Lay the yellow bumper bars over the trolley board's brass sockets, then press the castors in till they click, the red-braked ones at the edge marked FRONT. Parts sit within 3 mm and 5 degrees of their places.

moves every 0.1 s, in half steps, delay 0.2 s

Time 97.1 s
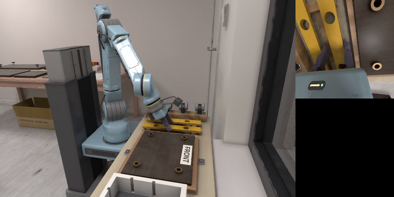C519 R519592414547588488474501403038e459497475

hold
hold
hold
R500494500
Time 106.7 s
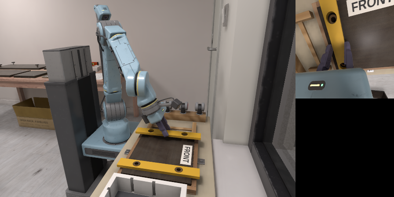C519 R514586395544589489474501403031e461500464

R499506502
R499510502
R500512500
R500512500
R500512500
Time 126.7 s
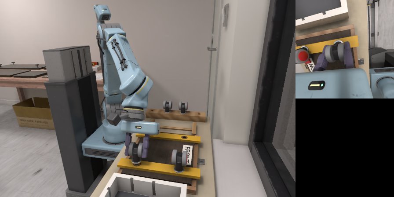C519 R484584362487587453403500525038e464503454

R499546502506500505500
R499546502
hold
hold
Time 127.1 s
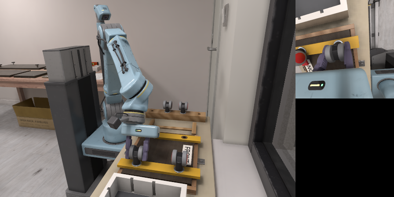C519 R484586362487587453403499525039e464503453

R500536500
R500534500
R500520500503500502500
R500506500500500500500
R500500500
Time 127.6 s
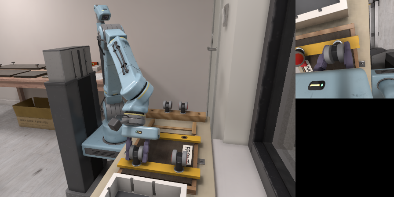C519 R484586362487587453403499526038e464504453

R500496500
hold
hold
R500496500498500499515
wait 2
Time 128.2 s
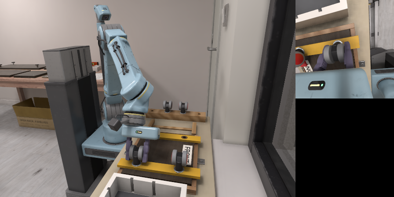C519 R484586362487587453403499526038e464504453

hold
R502498501
R501490506
R499478514
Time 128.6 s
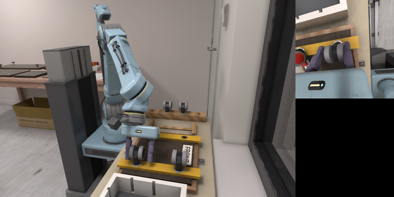C519 R484585362487587453403500526053e464503454

R500460524
R503450534
R513452551
R520460571502500501500
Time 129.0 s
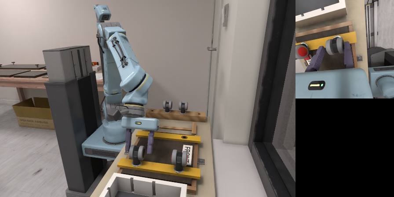C519 R485576368487587453403500526053e462501461

R527476586503500500500
R530490593
R533498595503500500500
R533498598
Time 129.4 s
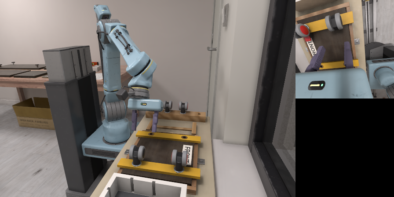C519 R490572384488588453403500526053e459497475

R533502598
R533500598503500500500
R532500597
R531500594
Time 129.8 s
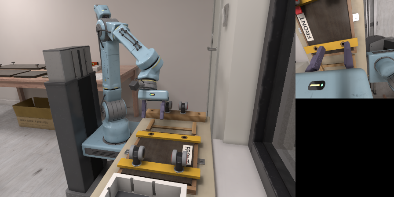C519 R497572405488588454403500525053e455496487

R535502599503500500500
R533500595
R533500595503502500500e487502535
R533500598
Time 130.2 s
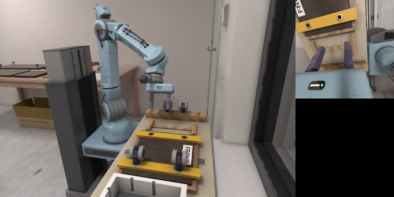C519 R504571426488589455403500525053e451496496

R531502591503500500500
R530504588
R524506566503500500500
R516508543
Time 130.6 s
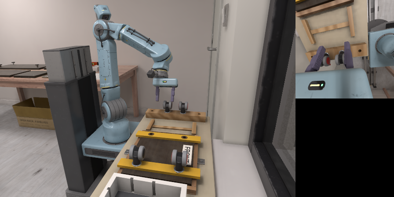C519 R511572446488589456403500526053e448497501

R508506520
R503502507
hold
R500500500
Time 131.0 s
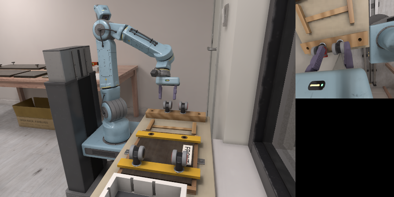C519 R513573452488589457403500526053e448497501

R502504501
R502518504
R505536506
R505548506
R505550503
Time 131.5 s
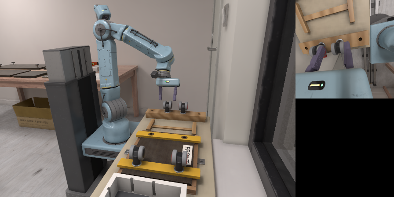C519 R514578453488589457403500526053e450497500

R504538501
R506524499
hold
hold
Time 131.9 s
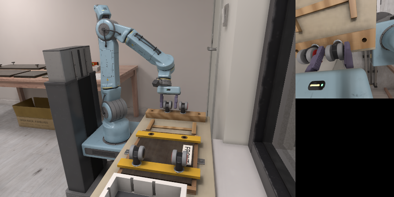C519 R515585453488589457403500526053e454496495

hold
R500500500
R500500500500500500460
R500500500500500500460
R500500500500500500460
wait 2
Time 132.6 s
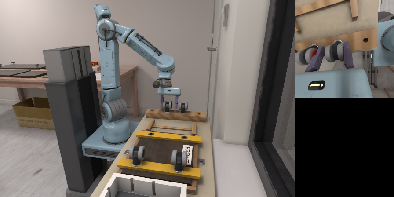C519 R515585453488589457403500526051e454496495

R500500500500500500460
R500500500500500500490
R500500500500500500490
R500500500500500500490
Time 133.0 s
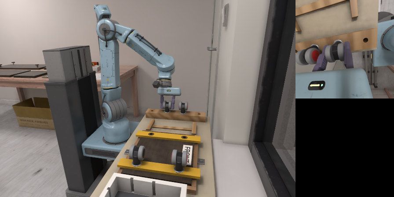C519 R515585453488589457403500526038e454496495

R500492500
R500484500
R500470500
R498462496
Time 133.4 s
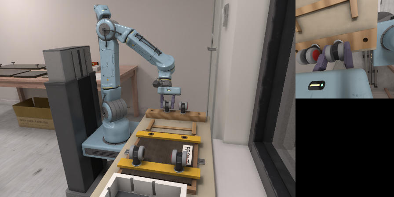C519 R515584453488589457403500526038e454496496

R490460473
R480464446
R470476425500502500500
R466490414
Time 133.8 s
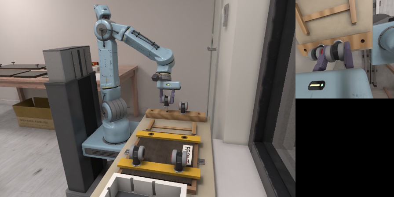C519 R513576448488590457403500526038e450497499

R465500408
R464500410
R464502410
R464506410
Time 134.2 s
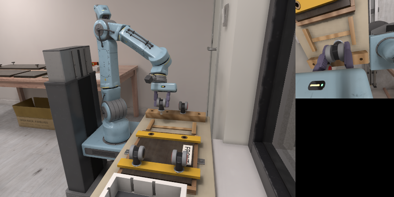C519 R504574426488590457404500526038e451496496

R470510419
R473512434
R482510453
R490506473
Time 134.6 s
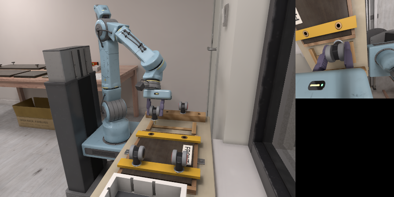C519 R498576411488590457404500526038e455496488

R495502489
hold
hold
R496506482
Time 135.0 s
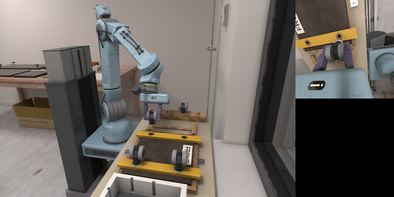C519 R497577408488590457404500526038e455496486

R492510467
R494514474
R499514492500498500500
R500522500
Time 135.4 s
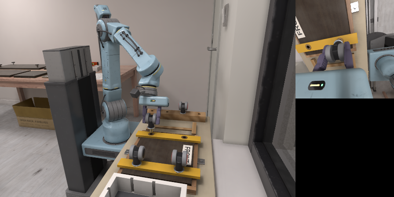C519 R496580403488590457404500526038e457496483

R500530500
R500532500502500501500
R500530500
R500530503503500502500
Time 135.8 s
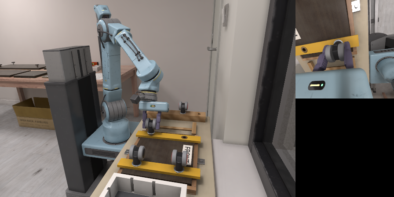C519 R496584403488590457403499526038e459497480

R500540503508500503500
hold
R500538500
R500534500
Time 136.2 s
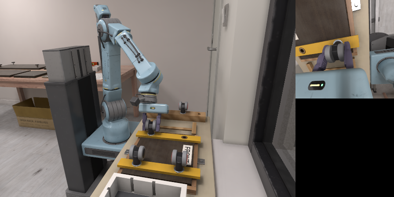C519 R495586403489590458403500526038e459497479

hold
R500528500
R500518500500500503500
R501506498499500502500
R501500498
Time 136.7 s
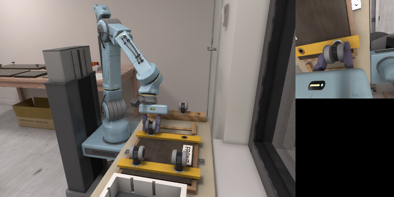C519 R496586403489590458403500526038e459497479

R501496498
R501496498497498500500
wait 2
R500496500497498500515
hold
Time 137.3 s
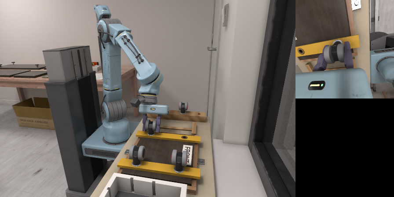C519 R495586403488590459403499526038e459497479

hold
hold
R500494503
R499484509
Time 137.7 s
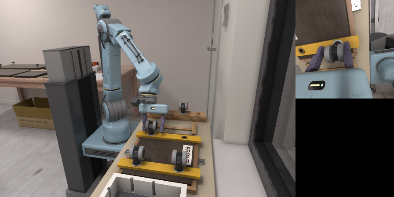C519 R495585403488590458403499526053e459497480

R500470517
R501454526
R510446537
R528454550
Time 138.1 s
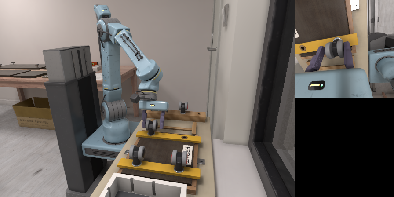C519 R496579407488590457403499525053e456496485

R547472561499502502500
R559486569497502500500
R565494571
R566498572
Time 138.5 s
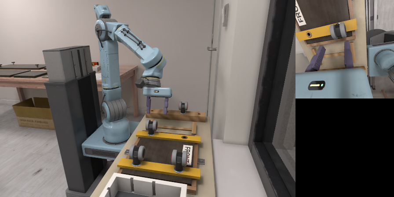C519 R503572417488589457403499526053e453496491

R564502568499500502500
R565502571
R564502568
R563502567498500499500
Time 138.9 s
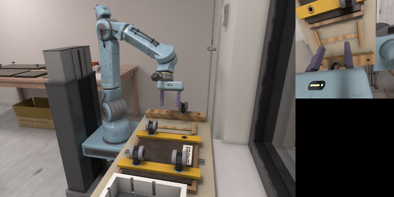C519 R517572432487589455403499526053e457496490

R552504557
R535508540
R521508522500500500500
hold
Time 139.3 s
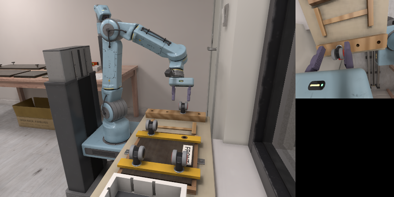C519 R529572445488588454403500526053e462497486

R502500501
R500500500
hold
R500510503
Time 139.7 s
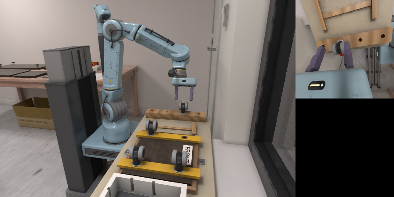C519 R531573447487588454403500526053e463497486

R504526505
R505542506
R504550505e522504476
R503546502e520506475
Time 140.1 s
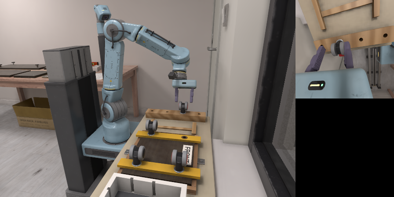C519 R531578448487588454403500526053e465497484

R504530498
R504514501
hold
R500502500
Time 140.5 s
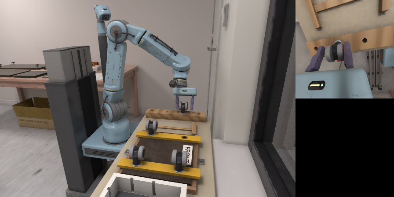C519 R532585448487588454403500526053e469498480

hold
hold
R500500500500500500460
R500500500500500500460
R500500500500500500460
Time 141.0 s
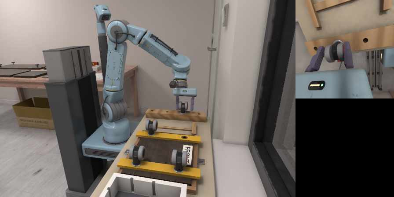C519 R532585448488588454403500526053e469498480

R500500500500500500460
R500500500500500500490
R500500500500500500490
R498496499500500500490
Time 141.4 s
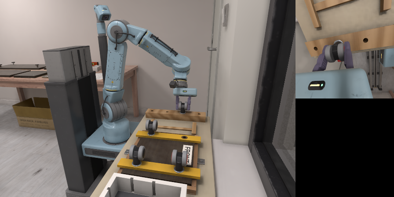C519 R532585448488588454403500526038e469498480

R498488499
R500476500
R500464500
R499458484
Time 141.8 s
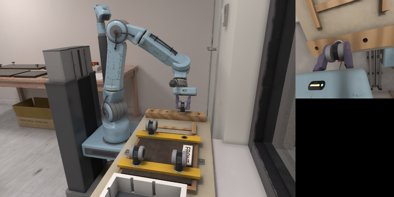C519 R532582448488588454403500526038e468498481

R496460458
R491470430
R489484413
R489496406
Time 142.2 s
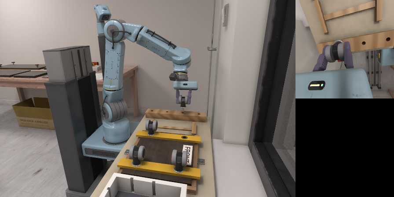C519 R531574438488588455403500526038e465497482

R488500403
R486502403
R487504405
R490508411
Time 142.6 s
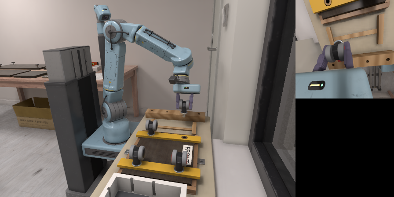C519 R528574417487588455404500526038e467498476

R490512421
R492510440
R495508462
R497504480
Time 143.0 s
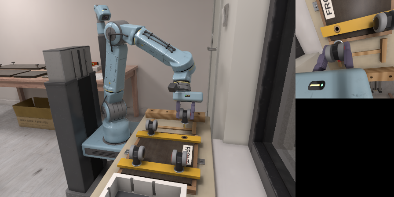C519 R526577403487588455403500526038e470500468

hold
hold
hold
hold
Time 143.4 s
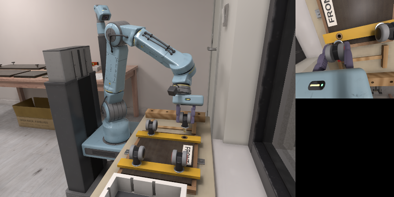C519 R526577400488588454403500526038e470501466

R497506480
R492512463502500501500
R492516470
R497516490
R500522500
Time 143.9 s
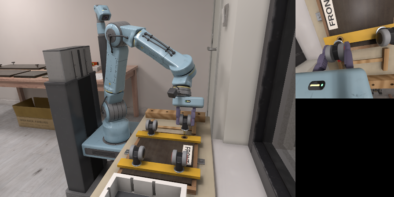C519 R525579395487588455403499526038e471502463

R500528500e502504484
R500530500
R500530500502500501500
R500532503505500503500
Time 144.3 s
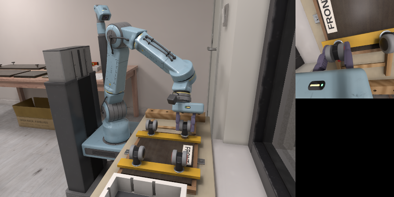C519 R524584395487588455403499526038e472502460

R500542503
R499544502
R500540500506498505500
hold
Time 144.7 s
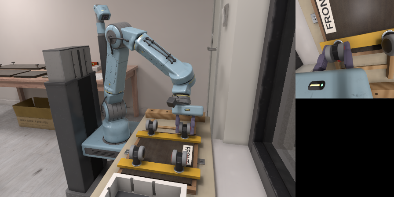C519 R524586395487588455404500527039e472503460

hold
R501520498502498504500
R501506498499498502500
R501500498
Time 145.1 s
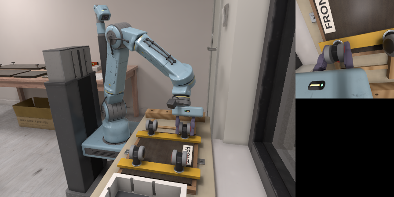C519 R525586395487589456404500527038e472503460

R501498498
R501496498
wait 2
R501496498497498500534
hold
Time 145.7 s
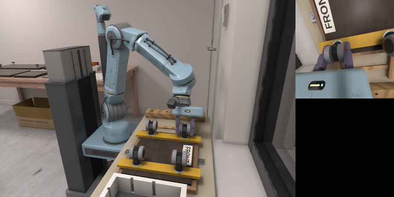C519 R525586395487589456404499527038e472503460

hold
hold
hold
hold
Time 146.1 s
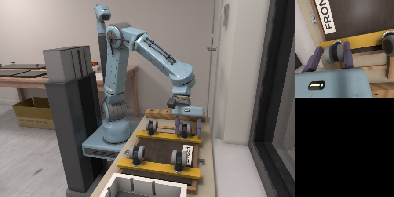C519 R524586395487588455403499526072e472503460

R502494504
R500484510
R502468518
R501452526
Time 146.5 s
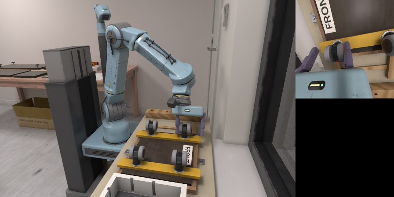C519 R524584396487588455403499526072e472502461

R503440530
R503436527
R503438520
R503436510
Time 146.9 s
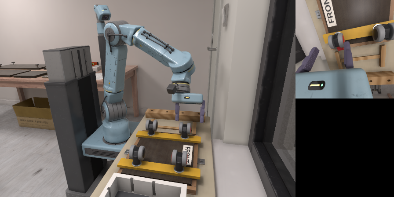C519 R525572401487588455403499526072e468500468

R502446501
R500462497
R500478497
hold
